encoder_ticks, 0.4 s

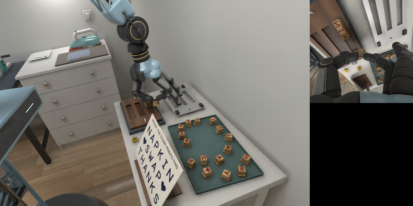R joints -35 30 -10 121 -1 23 41, 593 231 82, 15 -4 -99, 96 -24 15, 10, tips 0 -18 158, 30 95 176, 0 15 160, -30 95 176. Torso joints 486. Base. Camera 583 -400 502, 1 82 -57, 99 -9 -12
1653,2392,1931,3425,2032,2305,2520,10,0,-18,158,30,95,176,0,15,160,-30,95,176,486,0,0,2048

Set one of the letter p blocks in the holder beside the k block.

1713,2379,2036,3468,1962,2238,2320,0,0,-10,154,30,95,176,0,3,154,-30,95,176,486,0,0,2048
